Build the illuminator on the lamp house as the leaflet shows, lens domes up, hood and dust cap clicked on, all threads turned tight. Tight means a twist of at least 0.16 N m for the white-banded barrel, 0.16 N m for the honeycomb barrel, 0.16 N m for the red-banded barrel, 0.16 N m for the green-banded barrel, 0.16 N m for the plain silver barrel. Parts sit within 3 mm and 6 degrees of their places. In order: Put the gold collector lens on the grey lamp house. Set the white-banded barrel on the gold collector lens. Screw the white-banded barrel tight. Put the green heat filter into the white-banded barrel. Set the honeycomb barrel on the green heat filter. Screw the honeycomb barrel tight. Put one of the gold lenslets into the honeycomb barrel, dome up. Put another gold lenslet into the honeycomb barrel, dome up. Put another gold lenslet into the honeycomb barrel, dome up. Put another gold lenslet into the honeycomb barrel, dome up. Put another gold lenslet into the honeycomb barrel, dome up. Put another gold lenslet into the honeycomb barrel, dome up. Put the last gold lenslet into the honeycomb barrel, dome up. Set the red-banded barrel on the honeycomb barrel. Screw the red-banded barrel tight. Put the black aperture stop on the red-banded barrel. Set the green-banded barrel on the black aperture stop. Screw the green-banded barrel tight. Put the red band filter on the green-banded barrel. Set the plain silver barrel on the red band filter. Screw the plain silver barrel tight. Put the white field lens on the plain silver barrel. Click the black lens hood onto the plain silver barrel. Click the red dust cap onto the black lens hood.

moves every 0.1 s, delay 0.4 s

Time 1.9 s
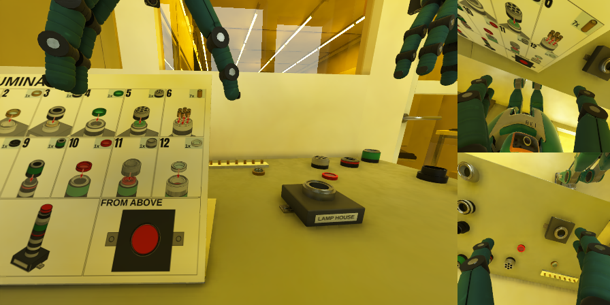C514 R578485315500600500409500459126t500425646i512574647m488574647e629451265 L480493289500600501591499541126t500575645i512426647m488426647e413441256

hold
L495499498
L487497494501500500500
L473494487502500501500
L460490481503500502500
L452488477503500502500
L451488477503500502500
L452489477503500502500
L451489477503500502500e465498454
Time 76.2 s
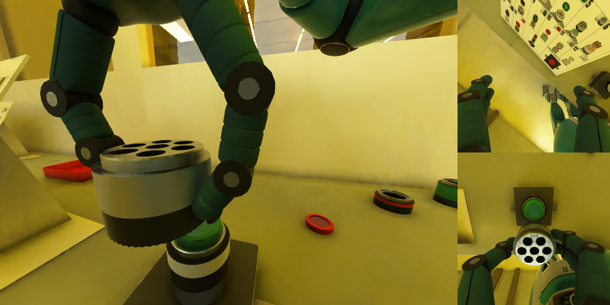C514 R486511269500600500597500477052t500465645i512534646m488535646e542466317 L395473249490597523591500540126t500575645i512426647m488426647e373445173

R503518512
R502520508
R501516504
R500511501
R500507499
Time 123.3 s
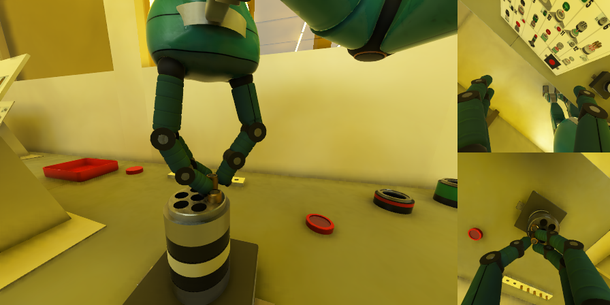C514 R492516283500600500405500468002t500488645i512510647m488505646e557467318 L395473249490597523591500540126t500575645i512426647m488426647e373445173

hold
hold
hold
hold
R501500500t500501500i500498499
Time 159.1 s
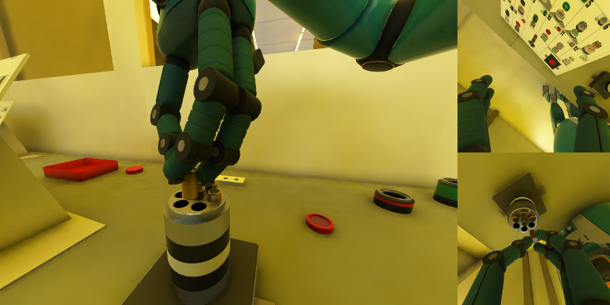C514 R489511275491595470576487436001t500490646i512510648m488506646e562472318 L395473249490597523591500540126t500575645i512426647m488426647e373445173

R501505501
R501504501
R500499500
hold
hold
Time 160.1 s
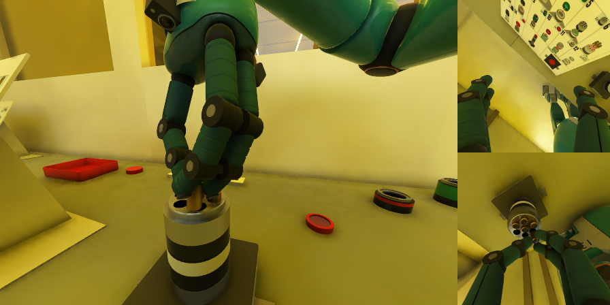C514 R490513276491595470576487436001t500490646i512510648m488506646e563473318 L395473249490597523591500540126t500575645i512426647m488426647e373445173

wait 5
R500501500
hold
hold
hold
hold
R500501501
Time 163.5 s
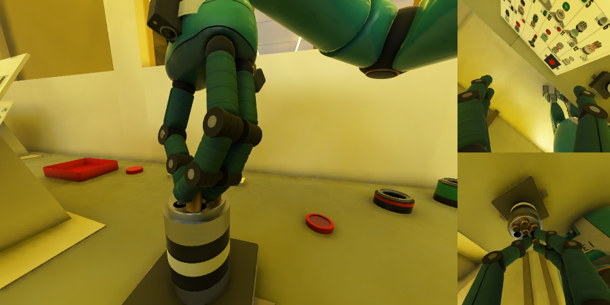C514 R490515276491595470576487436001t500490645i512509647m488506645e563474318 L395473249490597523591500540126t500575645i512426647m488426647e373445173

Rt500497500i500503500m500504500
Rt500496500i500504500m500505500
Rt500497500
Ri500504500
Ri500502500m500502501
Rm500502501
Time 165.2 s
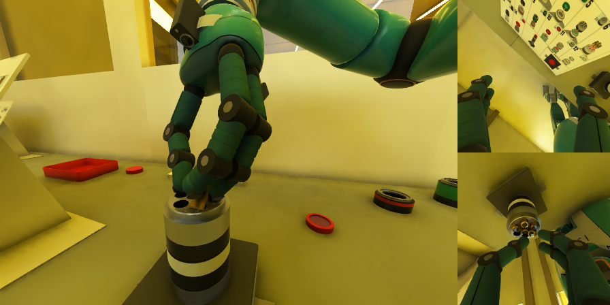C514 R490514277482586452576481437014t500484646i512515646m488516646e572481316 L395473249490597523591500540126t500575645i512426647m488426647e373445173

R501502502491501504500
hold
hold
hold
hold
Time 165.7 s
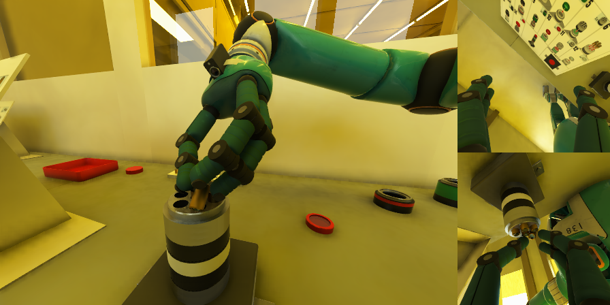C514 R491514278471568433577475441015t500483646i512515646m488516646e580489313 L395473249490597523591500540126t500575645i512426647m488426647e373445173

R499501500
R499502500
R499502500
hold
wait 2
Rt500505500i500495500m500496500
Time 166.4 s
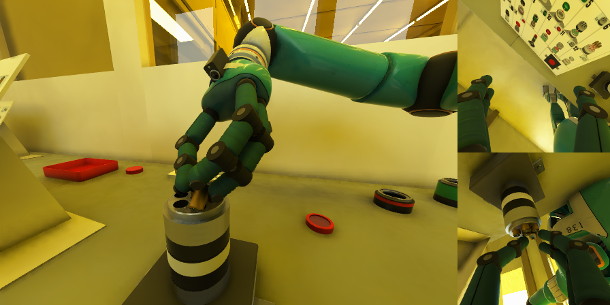C514 R490515278471568432577475441015t500483646i512515646m488516646e580491313 L395473249490597523591500540126t500575645i512426647m488426647e373445173

hold
Rt500505500m500496500
Rt500506500i500501500m500496501
Rt500506499m500496500
Rt500507499m500495500
Rt500506499m500494499
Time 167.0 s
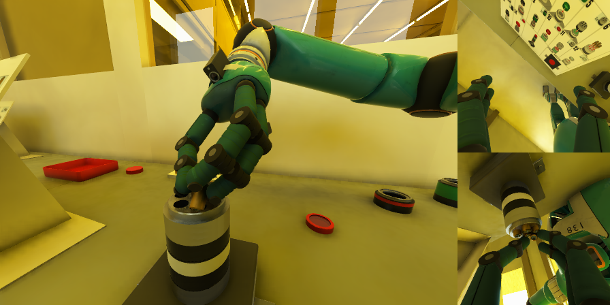C514 R490515278471568433577475441010t500486646i512513647m488513646e580491313 L395473249490597523591500540126t500575645i512426647m488426647e373445173

Rt500502499i500498499m500499500
Rt500503498i500494498m500499499
hold
Rt500503499i500493498m500499499
hold
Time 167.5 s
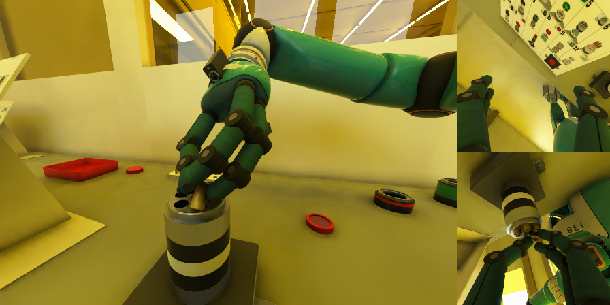C514 R490515278471568433577475441002t500492646i512516647m488507646e580491313 L395473249490597523591500540126t500575645i512426647m488426647e373445173

Rt500503499m500499500
hold
hold
R501499501
R501497502
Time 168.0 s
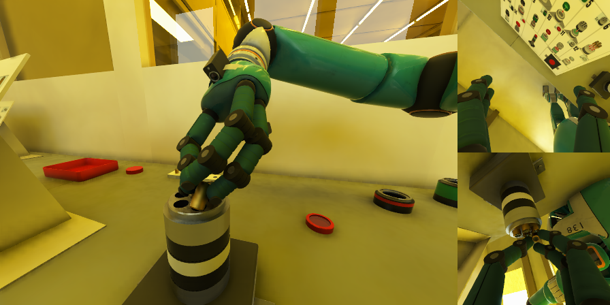C514 R490515278471568433577475441001t500492645i512514647m488506645e580491313 L395473249490597523591500540126t500575645i512426647m488426647e373445173

R500495502501500500500i500495498
R500494501503500499500
R499495499507499497500
R498495496512499495500e489480506
R497495494515499493500
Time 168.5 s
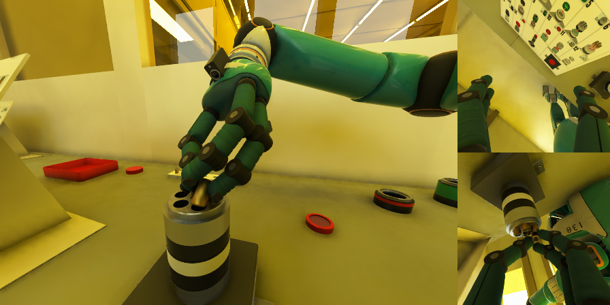C514 R490514279471568433577475441001t500492645i512514647m488505646e580490313 L395473249490597523591500540126t500575645i512426647m488426647e373445173

R497495495517500493500
R497496495517499493500
R498496494517499493500
R497496494517499493500
R497496494517499493500
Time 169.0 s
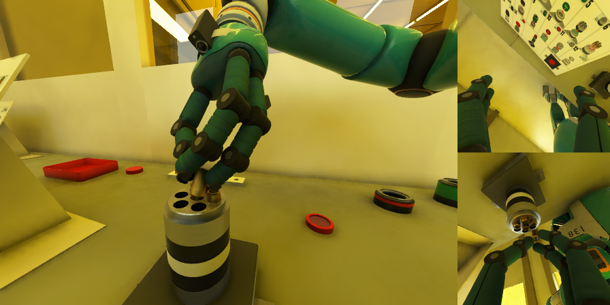C514 R490511277478582447576480438001t500492645i512514647m488505646e575483316 L395473249490597523591500540126t500575645i512426647m488426647e373445173

R497498494516499493500
R497499494516499493500
R498500495516499494500
R498500495515499495500
R499500497509500497500
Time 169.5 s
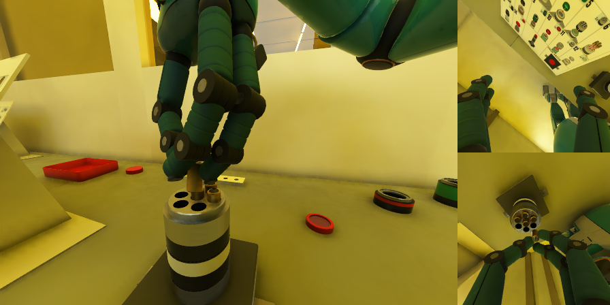C514 R488510275492598480575492434001t500492645i512514647m488505646e558469318 L395473249490597522591500540126t500575645i512426647m488426647e373445173

hold
hold
hold
hold
hold
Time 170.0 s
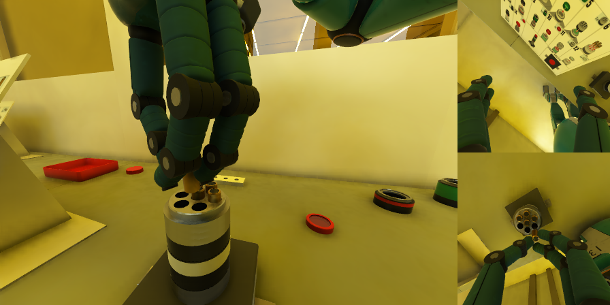C514 R488510273500600500575500434001t500492645i512514647m488505646e547462317 L395473249490597523591500540126t500575645i512426647m488426647e373445174

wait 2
R500502501498500499500
R501504502496500499500
R501506502496500499500
R501506502496500499500
R501505502496500499500
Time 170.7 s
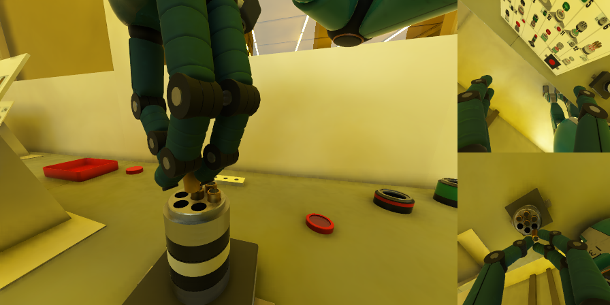C514 R488510273500600500575500434001t500492645i512514647m488505646e547462317 L395473249490597523591500540126t500575645i512426647m488426647e373445173

R501505502496500500500
R501505502496500500500
R500504502e504501500
R500503501
R500502500
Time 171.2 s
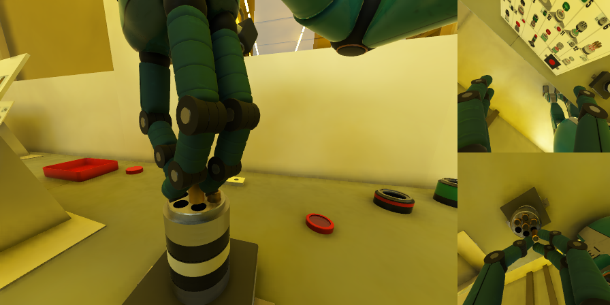C514 R488513274502600492575493434001t500492645i512514647m488505646e550466318 L395473249490597523591500540126t500575645i512426647m488426647e373445173

R500503500
R500503500
hold
R500502500
hold
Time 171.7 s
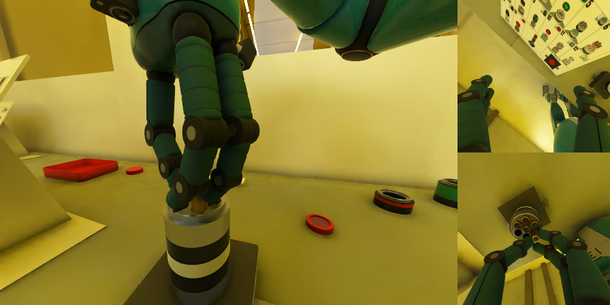C514 R489515275502599489575491434001t500492645i512514647m488505646e551467318 L395473249490597523591500540126t500575645i512426647m488426647e373445173

R500501500
hold
hold
Rt500502500i500496499
Rt500501500i500499500
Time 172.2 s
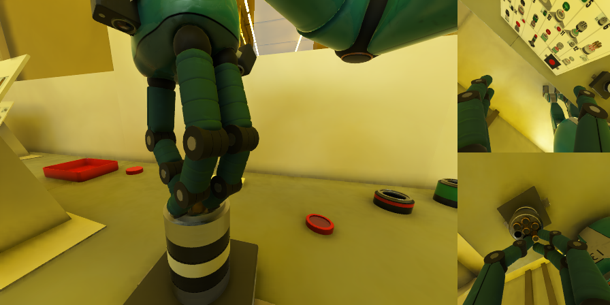C514 R489516275502599489575491434001t500492645i512514647m488505646e551468318 L395473249490597523591500540126t500575645i512426647m488426647e373445173

Rt500499500i500501500m500501500
Rt500498500i500502500m500503500
Rt500496499i500503499m500504500
Ri500504499m500504500
Rt500495500i500502500m500505501
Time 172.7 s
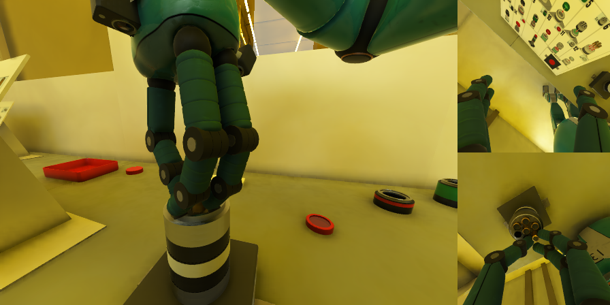C514 R489516275502599489575491434002t500491646i512515647m488505646e551468318 L395473249490597523591500540126t500575645i512426647m488426647e373445173

Ri500499500m500504501
Ri500496500m500504501
hold
hold
R500497500t500498500i500501500m500503500
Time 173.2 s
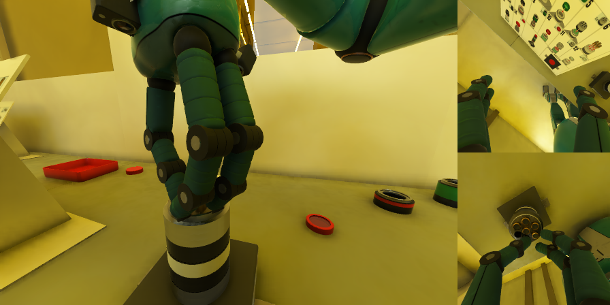C514 R489516275502599489575491434012t500486645i512518647m488511646e551468318 L395473249490597523591500540126t500575645i512426647m488426647e373445173

R500492501t500497500i500501500m500502500
R500487502t500498500
R499484505500502499500
R495488518502514499500
R490495533504526499500
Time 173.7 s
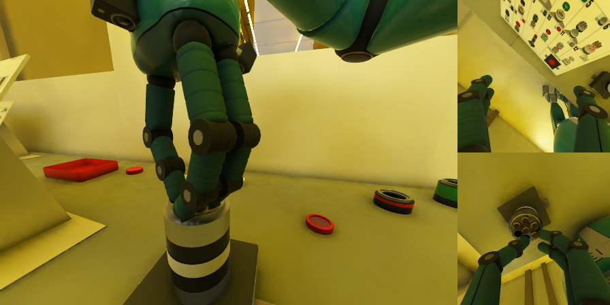C514 R489515275502599489575491434014t500484646i512516647m488515646e552467318 L395473249490597523591500540126t500575645i512426647m488426647e373445173

R489503541505532500500
R488509543506534500500
R488512542506533501500e503499500
R488513542506533502500e502500500
R488513543506534502500e500503501
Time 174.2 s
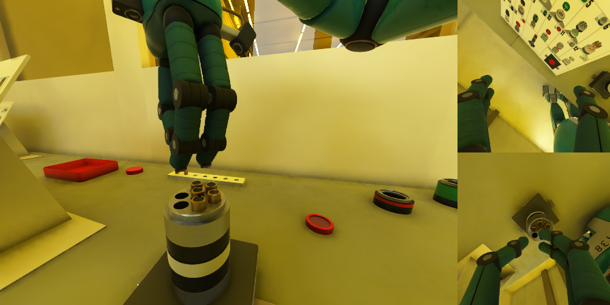C514 R485510288500600493549494413015t500483646i512516647m488515647e554464318 L395473249490597523591500540126t500575645i512426647m488426647e373445173

R488514542505533503500e497505501
R488515541505533504500
R488514541505533505500
R488515541504533506500
R488515542504533506500
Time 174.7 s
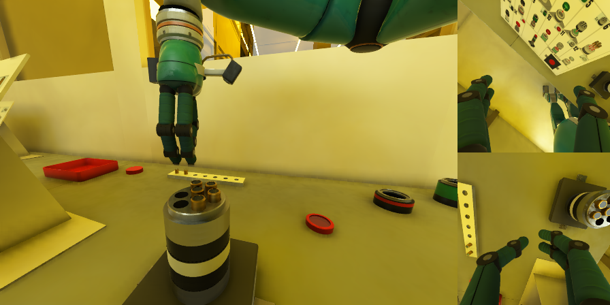C514 R478517312496600504486503401015t500483646i512516647m488515647e554465318 L395473249490597522591500540126t500575645i512426647m488426647e373445174

R488515542504533506500
R488516541504533508500
R488516541503533509500e488509499
R488515541503533509500
R487515540503532509500
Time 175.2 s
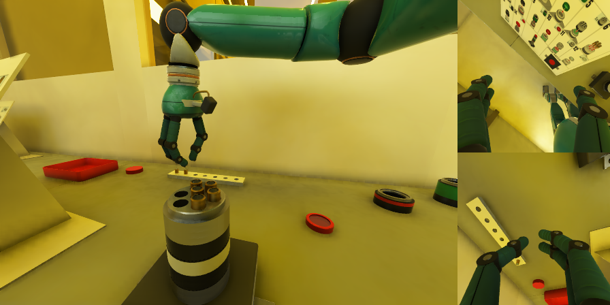C514 R471525336492599515429505430015t500483646i512516647m488515647e549470318 L395473249490597523591500540126t500575645i512426647m488426647e373445173

R488516539502531510500
R491512530502524508500
R494507520502515505500
R496503509501507503500
hold
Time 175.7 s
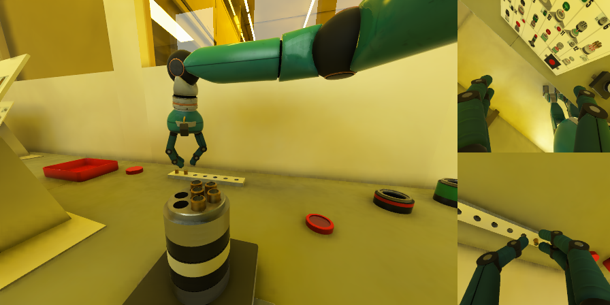C514 R465533356489597524402494479015t500483646i512516647m488515647e542475317 L395473249490597522591500540126t500575645i512426647m488426647e373445173

R500500500
hold
hold
hold
R498507505501500501500
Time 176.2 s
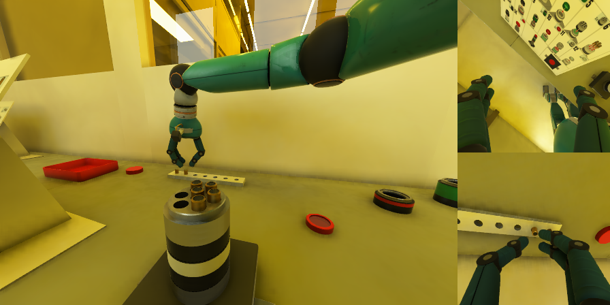C514 R463536364487595527401487499015t500483646i512516647m488515647e537478316 L395473249490597523591500540126t500575645i512426647m488426647e373445173

R496513509
R497514506
R499510501
R500507500
R500504500
R500503500
hold
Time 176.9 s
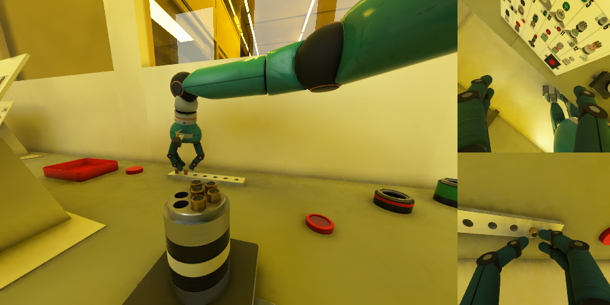C514 R462541366487595528401487499015t500483646i512516647m488515647e535481316 L395473249490597522591500540126t500575645i512426647m488426647e373445173

hold
R500500499
R499499498
hold
R500499500
hold
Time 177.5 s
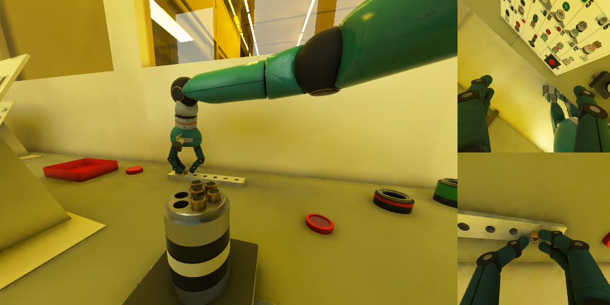C514 R462542366487595528401487499015t500483645i512516647m488515647e535482316 L395473249490597523591500540126t500575645i512426647m488426647e373445173

hold
Rt500504500i500496500m500496500
Rt500505500i500495500m500495500
Rt500505500i500495500m500495500
Rt500505500i500495500m500495500
Rt500505500i500495500m500495500
Rt500500499i500499500m500495500
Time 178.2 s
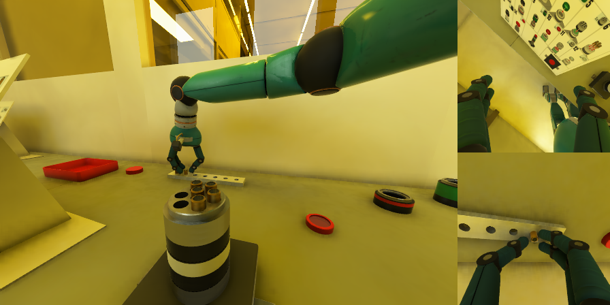C514 R462542366487595528401486499014t500484646i512515647m488515647e535482316 L395473249490597523591500540126t500575645i512426647m488426647e373445173

Rt500502499i500498499m500499500
Rt500505498i500495498m500499499
hold
Rm500499499
hold
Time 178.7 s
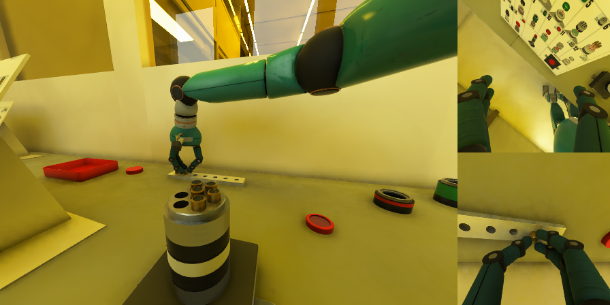C514 R462542366487595528401486499003t500488646i512511648m488507647e535482316 L395473249490597523591500540126t500575645i512426647m488426647e373445173

Rt500503499
hold
R500499500
R500496500
R500491500
R500484499
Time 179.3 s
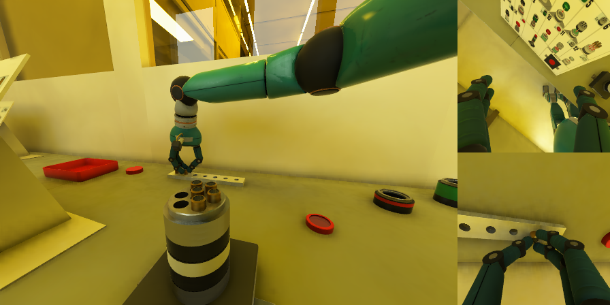C514 R462542366487595528401486499001t500490646i512511647m488506646e535482316 L395473249490597523591500540126t500575645i512426647m488426647e373445173

R502477497e505485502
R513472486e522481506
R524471473
R528474464
R524477457
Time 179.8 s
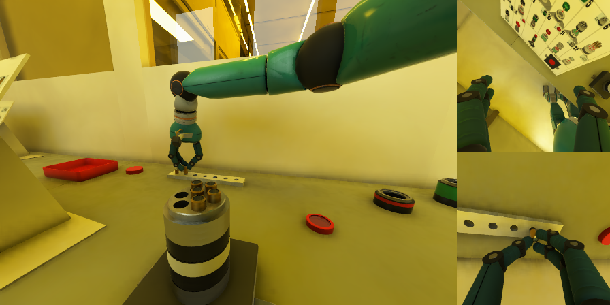C514 R462537366487595528401486499001t500490646i512511647m488506646e537478316 L395473249490597523591500540126t500575645i512426647m488426647e373445173

R517484452
R510490448
R503497446e504494499
R497503446500502499500e494496500
R491508447500506500500e481501500
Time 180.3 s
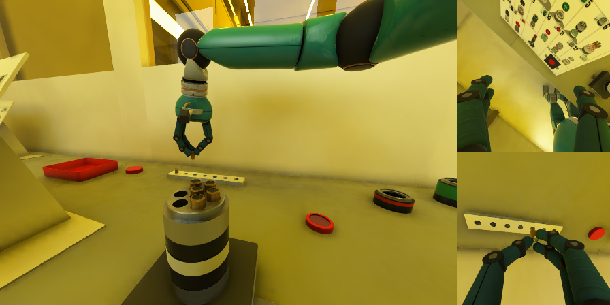C514 R472523350486595529401486498001t500490646i512511647m488506646e553471318 L395473249490597523591500540126t500575645i512426647m488426647e373445173

R488513448499512500500
R485514449499519500500
R483517450500524500500
R482517451500526500500e448510489
R482518451499527500500e447500485
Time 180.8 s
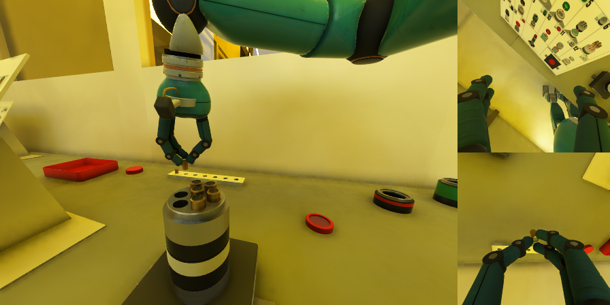C514 R473523318488595530401486505001t500490646i512511647m488506646e550470318 L395473249490597522591500540126t500575645i512426647m488426647e373445173

R483517451500526500500e448492481
R485517451500526500500e451496478
R488514450500527501500e456496475
R494510450500527501500e462495475
R507498454500526501500e474486481
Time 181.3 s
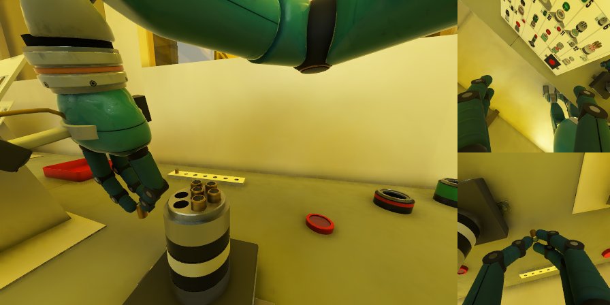C514 R464533291503595531414487549001t500490646i512511647m488506646e521472311 L395473249490597522591500540126t500575645i512426647m488426647e373445174

R521487461499526501500e488480490
R532475477499526501500e505479501
R537467493500526500500e520471510
R538464506500526500500e531463514
R537463514499523500500e540467517
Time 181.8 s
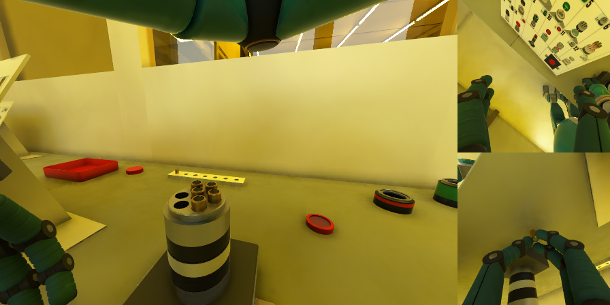C514 R463536264518595526449486585001t500490646i512511647m488506646e504466300 L395473249490597522591500540126t500575645i512426647m488426647e373445174

R532464524499514500500
R526467532i500494498
R515478530
R504489523e519490503
R499496513
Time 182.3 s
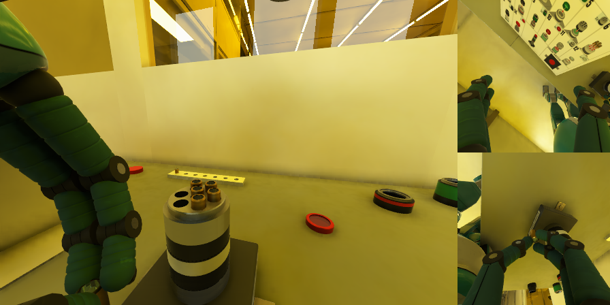C514 R481520262526595517488486598001t500490646i512511647m488506646e516452306 L395473249490597523591500540126t500575645i512426647m488426647e373445174

hold
hold
hold
hold
hold
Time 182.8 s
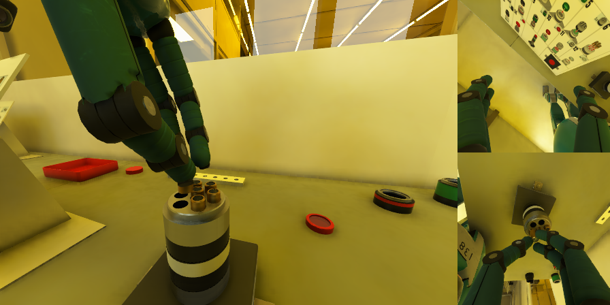C514 R488510275527595515492487599001t500490646i512511647m488506646e532445310 L395473249490597523591500540126t500575645i512426647m488426647e373445173

hold
R500501500501500500500
R499503500502500502500
R498505499503500504500
R499506499503500504500
R499505500503500503500
R499505500503500503500
R499504499
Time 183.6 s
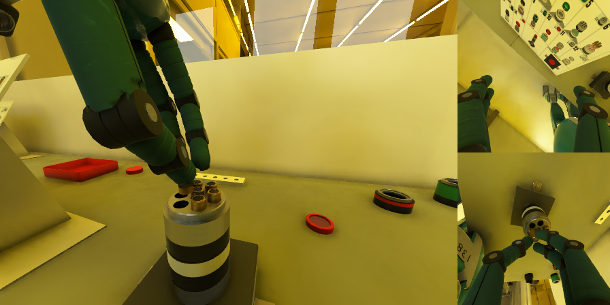C514 R488511275525595517493484598001t500490646i512511647m488506646e532446310 L395473249490597523591500540126t500575645i512426647m488426647e373445173

R500503500501500501500
R500503500
R500502500
R500502500
R500503500
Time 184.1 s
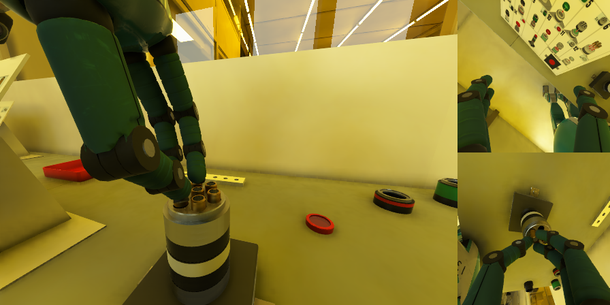C514 R487514275520595522493479598001t500490646i512511647m488506646e531446310 L395473249490597523591500540126t500575645i512426647m488426647e373445173

hold
R500501500
hold
hold
Rt500502499i500495498
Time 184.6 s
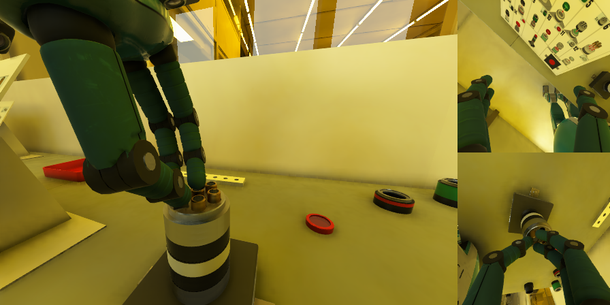C514 R487515275520595522494479598001t500490646i512511647m488506646e531447310 L395473249490597523591500540126t500575645i512426647m488426647e373445173

Rt500501500i500498499
Rt500499500i500501500m500501500
Rt500498500i500502500m500502500
Rt500497500i500503500m500504500
Rt500496500i500504500m500505500
Ri500502500m500505501
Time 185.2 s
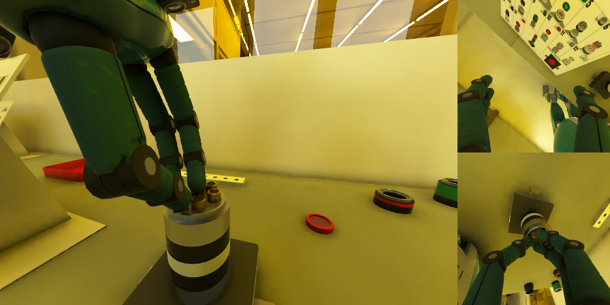C514 R487515275520595522494479598002t500489646i512511647m488506646e531447310 L395473249490597523591500540126t500575645i512426647m488426647e373445173

Rm500504501
Rm500503501
Ri500499499
Rm500502500
hold
